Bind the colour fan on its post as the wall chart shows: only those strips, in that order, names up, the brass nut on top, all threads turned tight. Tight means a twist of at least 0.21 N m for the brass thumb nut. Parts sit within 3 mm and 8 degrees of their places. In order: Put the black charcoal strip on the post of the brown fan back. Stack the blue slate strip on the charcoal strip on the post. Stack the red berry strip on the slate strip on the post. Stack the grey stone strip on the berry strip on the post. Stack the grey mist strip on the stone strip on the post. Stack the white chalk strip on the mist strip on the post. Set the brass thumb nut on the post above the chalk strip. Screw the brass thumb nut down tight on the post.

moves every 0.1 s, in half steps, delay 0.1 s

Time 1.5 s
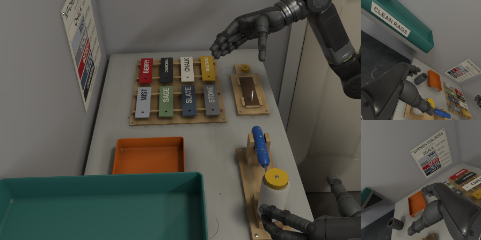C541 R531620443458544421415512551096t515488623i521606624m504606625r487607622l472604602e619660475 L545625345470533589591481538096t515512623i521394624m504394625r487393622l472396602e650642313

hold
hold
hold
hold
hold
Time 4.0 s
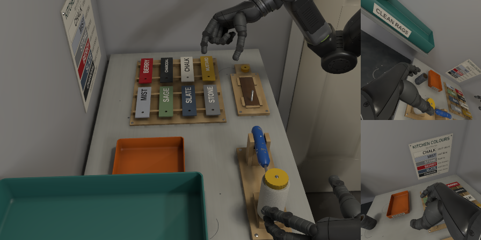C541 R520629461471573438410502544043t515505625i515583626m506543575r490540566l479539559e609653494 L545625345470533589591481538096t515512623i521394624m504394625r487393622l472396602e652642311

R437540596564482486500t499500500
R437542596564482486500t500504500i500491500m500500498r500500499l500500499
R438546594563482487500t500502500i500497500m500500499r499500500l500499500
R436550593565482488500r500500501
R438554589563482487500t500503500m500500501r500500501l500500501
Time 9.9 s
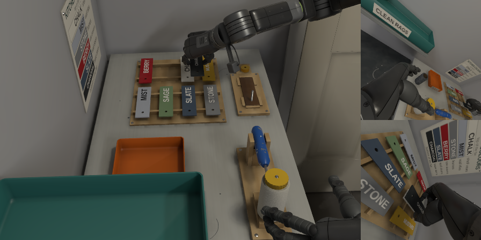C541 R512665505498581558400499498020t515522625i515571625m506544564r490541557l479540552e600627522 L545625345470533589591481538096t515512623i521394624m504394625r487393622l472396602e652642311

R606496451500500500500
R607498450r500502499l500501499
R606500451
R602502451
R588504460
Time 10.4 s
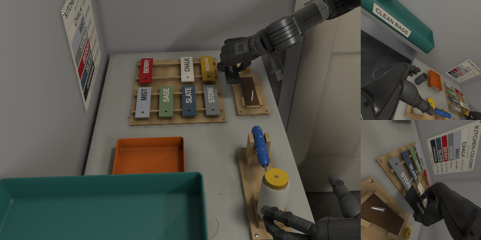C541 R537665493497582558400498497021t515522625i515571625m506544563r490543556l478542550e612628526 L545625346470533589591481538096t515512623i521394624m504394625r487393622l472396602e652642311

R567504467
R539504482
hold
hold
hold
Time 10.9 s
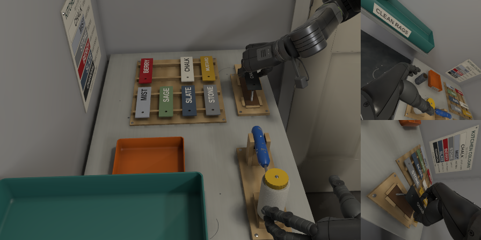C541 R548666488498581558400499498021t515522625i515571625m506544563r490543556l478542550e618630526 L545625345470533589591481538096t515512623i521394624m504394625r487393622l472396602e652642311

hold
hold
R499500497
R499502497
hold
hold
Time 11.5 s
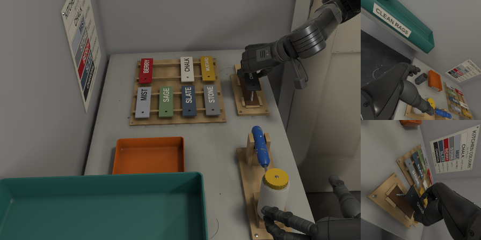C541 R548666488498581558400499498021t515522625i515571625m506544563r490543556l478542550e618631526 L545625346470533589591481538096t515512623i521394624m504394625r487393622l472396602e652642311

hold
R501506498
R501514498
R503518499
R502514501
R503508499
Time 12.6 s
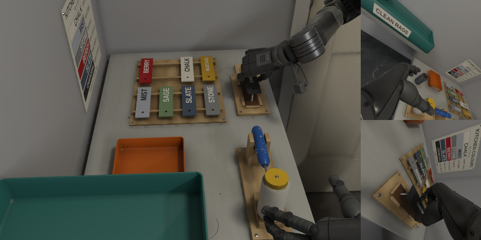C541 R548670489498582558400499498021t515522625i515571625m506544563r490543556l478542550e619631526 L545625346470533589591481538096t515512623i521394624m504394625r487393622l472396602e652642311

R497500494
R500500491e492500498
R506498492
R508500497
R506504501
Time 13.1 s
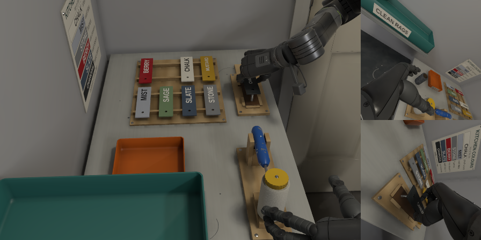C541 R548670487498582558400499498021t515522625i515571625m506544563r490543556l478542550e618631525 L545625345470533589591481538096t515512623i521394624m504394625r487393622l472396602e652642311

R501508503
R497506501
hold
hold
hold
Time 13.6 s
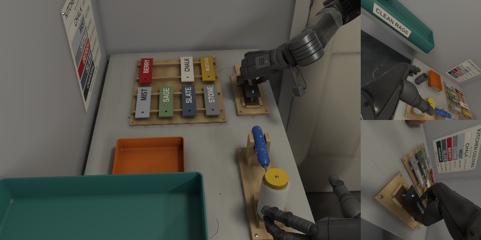C541 R548672488498581558400499498021t515522625i515571625m506544563r490543556l478542550e619631525 L545625346470533589591481538096t515512623i521394624m504394625r487393622l472396602e652642311

R501518498
R501534498503498499500
R503536499
R501522498
R501510498
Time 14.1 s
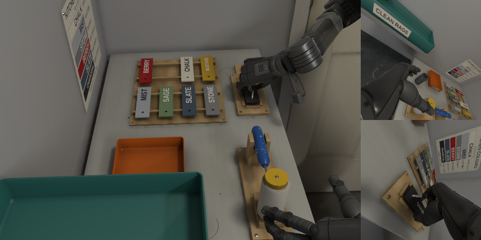C541 R548677488498581559400499497021t515522625i515571625m506544563r490543556l478542550e620633524 L545625346470533589591481538096t515512623i521394624m504394625r487393622l472396602e652642311

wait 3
Rt500509498i501491498
Rt500501500i500499500
Rt500499500i500501500
Rt500499500i500502500
Rt500498500i500502500
Rt500497500i500502500
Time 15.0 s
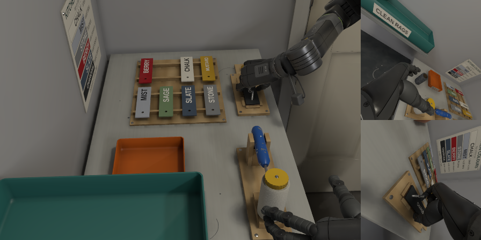C541 R548678488498581559400499497024t515520625i515574626m506544563r490543556l478542550e620633524 L545625346470533589591481538096t515512623i521394624m504394625r487393622l472396602e652642311

Rt500495500i500505500m500499504r500498504l500499503
Ri500504500m500498507r500499504
Rm500498507r500498507l501498506
Rm500500506l501499503
R501488498m500501505r500500504l501498503
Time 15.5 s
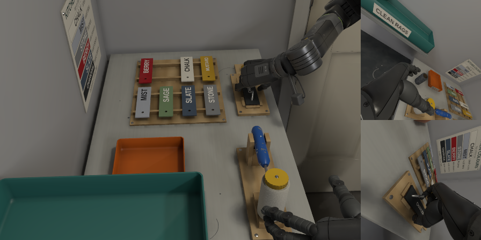C541 R548678488498581559400499497030t515515625i515578626m506542569r490541560l478540554e620633524 L545625346470533589591481538096t515512623i521394624m504394625r487393622l472396602e652642311

R501472498r500500502l501499503
R484460496r500500502
R454458490498502499500l500500502
R422462480r500500501
R406468474496500500500
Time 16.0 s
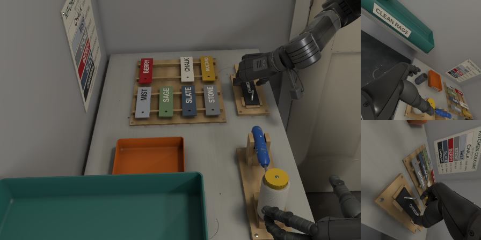C541 R545672487498581559400499497031t515515625i515579626m506543574r490541565l479539559e616633523 L545625346470533589591481538096t515512623i521394624m504394625r487393622l472396602e652642311

R396476471
R393486472497500501500
R390498473497500501500e425510441
R391508471496500500500e428506438
R403518474
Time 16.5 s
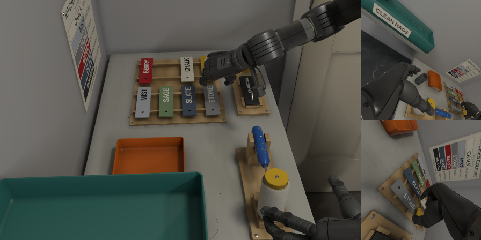C541 R520668481499582557400500498031t515515625i515579626m506543574r490541565l479539559e599638510 L545625345470533589591481538096t515512623i521394624m504394625r487393622l472396602e652642311

R423526478
R451524486
R479512493
hold
hold
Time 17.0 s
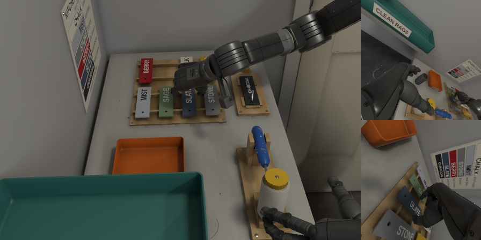C541 R502673476499583555400500498031t515515625i515579626m506543574r490541565l479539559e588639499 L545625345470533589591481538096t515512623i521394624m504394625r487393622l472396602e652642311

hold
R503498499498500499500
hold
R503506499
R502520501
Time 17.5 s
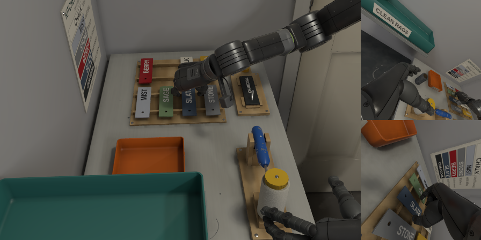C541 R503673476499584555400500498031t515515625i515579626m506543574r490541565l479539559e589639500 L545625345470533589591481538096t515512623i521394624m504394625r487393622l472396602e652642311

R502528501
R503524499
R503516499
hold
hold
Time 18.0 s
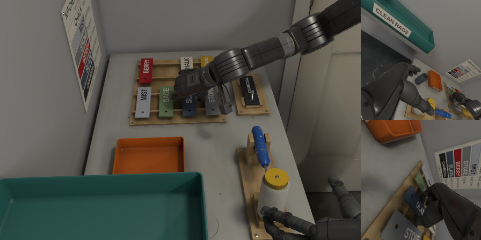C541 R503678476499584555400501498031t515515625i515579626m506543574r490541565l479539559e590640499 L545625345470533589591481538096t515512623i521394624m504394625r487393622l472396602e652642311

hold
hold
hold
R502496501
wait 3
Rt500506500i500494500
L503498499
Ri500494500
Rt500505500i500494500
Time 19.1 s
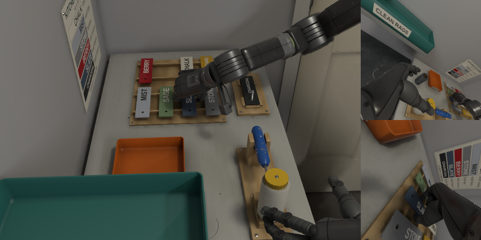C541 R503678476499584555400500498024t515520625i515574626m506543574r490541565l479539559e590640499 L545625345470533589591481538096t515512623i521394624m504394625r487393622l472396602e652642311

Rt500501500i500498500
Rt501507498i501492498m500500499r500500499
Rt501514497i502486497m500500497r500500497l501501498
Rt502518496i503483496
R504486500i502484496m500500497r500500497l501501497
R504468500t502518496i502483496m500500497r500500497
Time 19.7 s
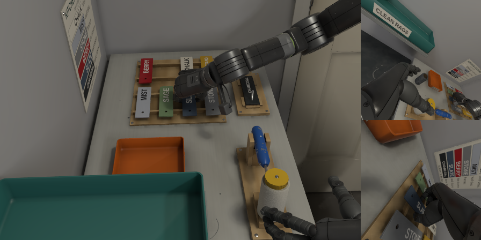C541 R503678476499584555400500498021t515522624i516571625m506543571r490541563l479540557e590640499 L545625345470533589591481538096t515512623i521394624m504394625r487393622l472396602e652642311

R518452505t501518496m500500497l500500498
R544446511m500500497r500500497l500500498
R574452518
R596460523m500500497r500501497l500501498
R606472526e558482566
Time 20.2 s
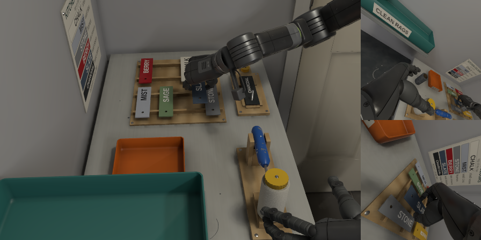C541 R512668479499584555400500498021t515522624i515571625m506543567r490541559l479540554e593638505 L545625345470533589591481538096t515512623i521394624m504394625r487393622l472396602e652642311

R611482528t502518496m500500497r500501498l500501498
R611492528
R614498528m500501498r499501498l500501498
R603502524
R585506519
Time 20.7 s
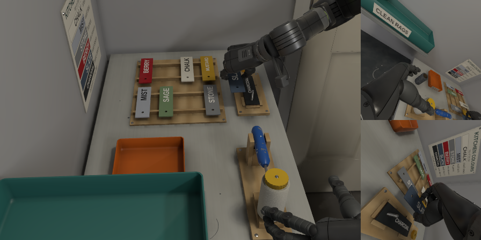C541 R539665486498584554400500497021t515522624i515571625m506544563r490542556l478542551e610633521 L545625345470533589591481538096t515512623i521394624m504394625r487393622l472396602e652642311

R556506513503500499500
R528502508
hold
hold
hold
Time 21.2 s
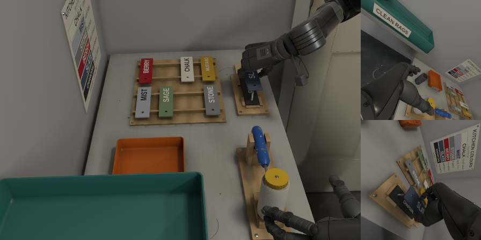C541 R548666488498583555400500497021t515522624i515571625m506545563r490542556l478542551e619630526 L545625345470533589591481538096t515512623i521394624m504394625r487393622l472396602e652642311

hold
hold
R501500498
R499502497
hold
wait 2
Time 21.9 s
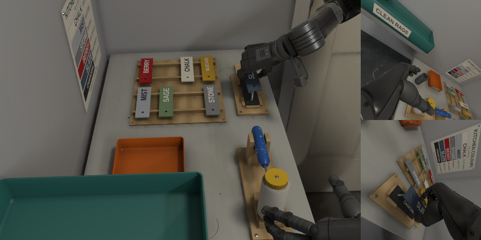C541 R548667488499583555400500497021t515522624i515571625m506545563r490542556l478542551e619630526 L545625345470533589591481538096t515512623i521394624m504394625r487393622l472396602e652642311

R501506498e500498504
R501512498499500502500
R501516498
R503512499
R504506500
R506502501
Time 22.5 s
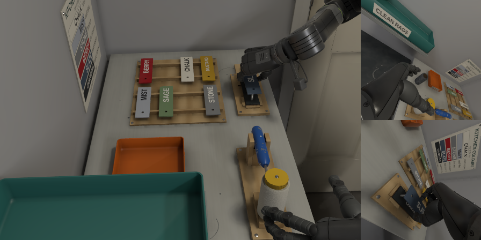C541 R548670488498583555400499497021t515522624i515571625m506545563r490542556l478542551e619631526 L545625345470533589591481538096t515512623i521394624m504394625r487393622l472396602e652642311

R502500501
R498500504
R493498501
R492498498
R495498493
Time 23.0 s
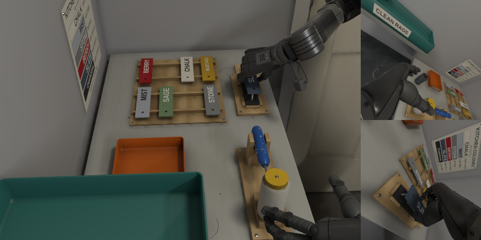C541 R548670489498583555400499497021t515522624i515571625m506545563r490542556l478542551e620630526 L545625345470533589591481538096t515512623i521394624m504394625r487393622l472396602e652642311

R502500492
R505500494
R508500497
R504504500
R502508501
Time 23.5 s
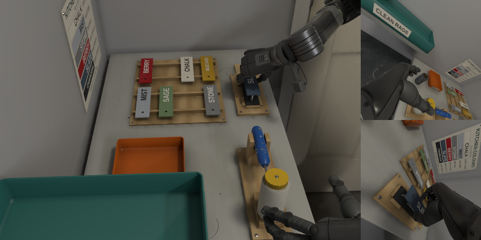C541 R548670488498583555400499497021t515522624i515571625m506545563r490542556l478542551e620631526 L545625345470533589591481538096t515512623i521394624m504394625r487393622l472396602e652642311

R500508500
hold
hold
hold
R500514500
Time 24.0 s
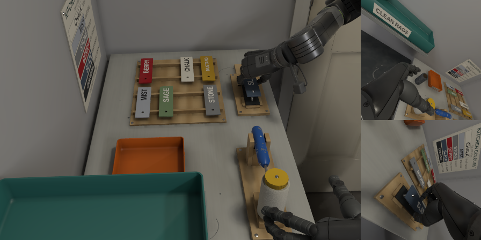C541 R548672488498584555400499497021t515522624i515571625m506545563r490542556l478542551e620631526 L545625345470533589591481538096t515512623i521394624m504394625r487393622l472396602e652642311

R500530500499500497500
R501532498
R499520497500500500500t503518496m500501500r500501500
hold
R500502500
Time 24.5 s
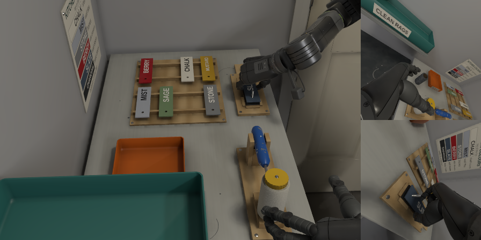C541 R548677488499584555400501497021t515522624i515571625m506545563r490543556l478542551e621633524 L545625345470533589591481538096t515512623i521394624m504394625r487393622l472396602e652642311

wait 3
Rt501509498i501491498
Rt499500500i500499500
Rt500499500i500501500
Rt500499500i500502500
R501498498t500498500i500502500
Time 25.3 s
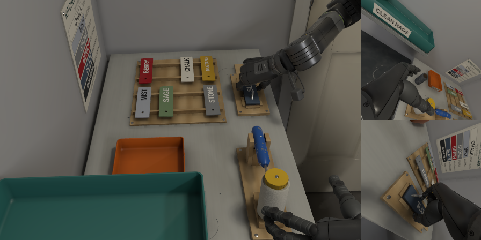C541 R548678488499584555400500497024t516520625i515573626m506545563r490543556l478542551e622633524 L545625345470533589591481538096t515512623i521394624m504394625r487393622l472396602e652642311

Rt500497500i500502500
Rt500495500i500504500m500499504r500498504l500499503
Rm500498507r500499503
Rt499498500m500498507r500498507l501498506
Rm500499507l500499503
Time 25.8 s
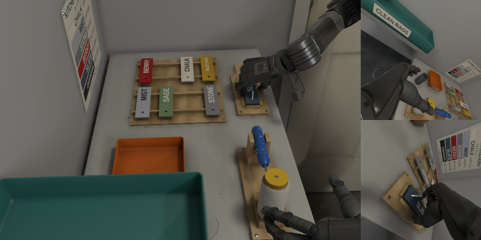C541 R548678488499584555400500497030t516515624i515578626m506544568r490542559l478541553e622633524 L545625345470533589591481538096t515512623i521394624m504394625r487393622l472396602e652642311

R501488498r500500504l500500503
R501472498r500500502l500500502
R481462506m500501501r500500502
R451466517e463484506
R419474530m500500501r500500502l501500501
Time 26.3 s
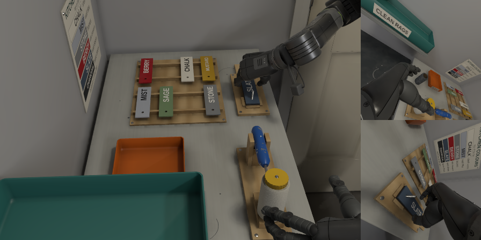C541 R546673489499584555400500497030t515515625i515578625m506544573r490541565l478540558e620632525 L545625345470533589591481538096t515512623i521394624m504394625r487393622l472396602e652642311

R401476534502500501500
R393476537
R392478539502500501500l500499501
R391484541502500501500
R392492539502500501500
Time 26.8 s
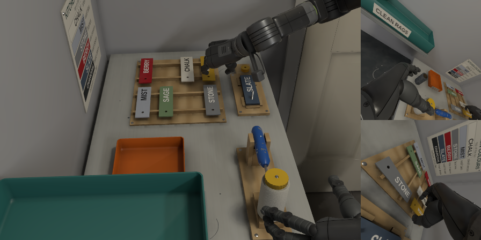C541 R521668498499583556400500498030t515515625i515578625m506543574r490541566l478539559e607629524 L545625345470533589591481538096t515512623i521394624m504394625r487393622l472396602e652642311

R390496538502500501500
R390500538502500501500
R390502538504500502500
R392504539
R393508537
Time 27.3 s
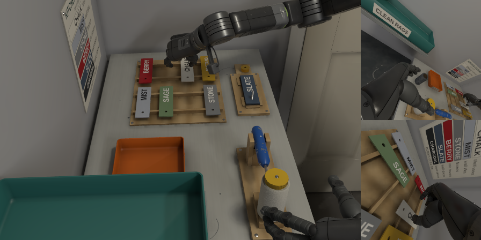C541 R494668508500582557400501499030t515515625i515578625m506543574r490541566l478539560e592629515 L545625346470534589591481538096t515512623i521394624m504394625r487393622l472396602e652642311

R392514539
R404520534504498502500
R421522527
R447516515
hold
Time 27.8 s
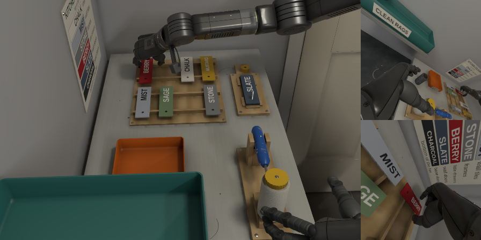C541 R471672516500581558400501498030t515515625i515578625m506543574r490541566l478539560e574625499 L545625345470534589591481538096t515512623i521394624m504394625r487393622l472396602e652642311

R496500500
hold
hold
hold
hold
hold
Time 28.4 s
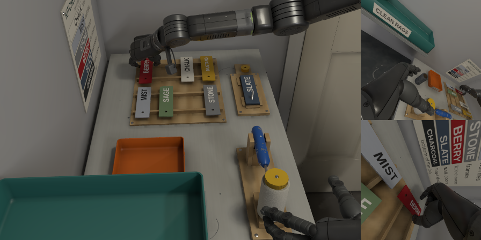C541 R469673517499581559400500498030t515515625i515578625m506543574r490541566l478539560e571624496 L545625345470533589591481538096t515512623i521394624m504394625r487393622l472396602e652642311

R504496497
hold
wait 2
R503508499
R503522499
R501526498
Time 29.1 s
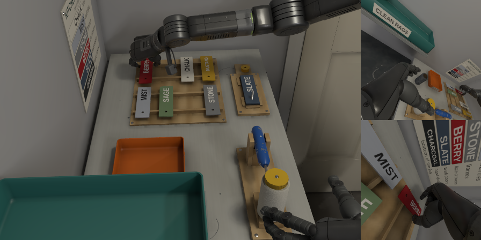C541 R469674517499581559400500498030t515515625i515578625m506543574r490541566l478539560e571624496 L545625345470533589591481538096t515512623i521394624m504394625r487393622l472396602e652642311

R501520498
hold
R503502499
hold
hold
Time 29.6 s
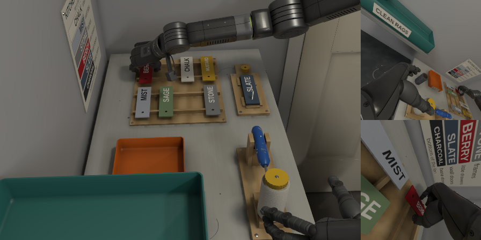C541 R469678517499581559400500498030t515515625i515578625m506543574r490541566l478539560e571625494 L545625345470533589591481538096t515512623i521394624m504394625r487393622l472396602e652642311

hold
hold
hold
R503494499
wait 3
Rt500503500i500497500
Rt500505500i500495500
Rt500505500i500495500
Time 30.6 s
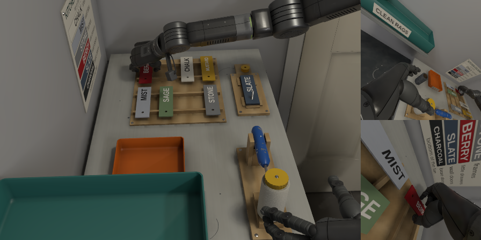C541 R469678517499581559400500498028t515516625i515577626m506543574r490541566l478539560e571625494 L545625345470533589591481538096t515512623i521394624m504394625r487393622l472396602e652642311

Rt500505500i500495500
Rt500504500i500495500
Rt500501500i500498500
Rt500507498i500492498m500500499r500500499l501500499
Rt501514497i502486497m500500497r500500497l501500497
R503494499t501518496i502483496
R503478499m500500497r500500497l501500497
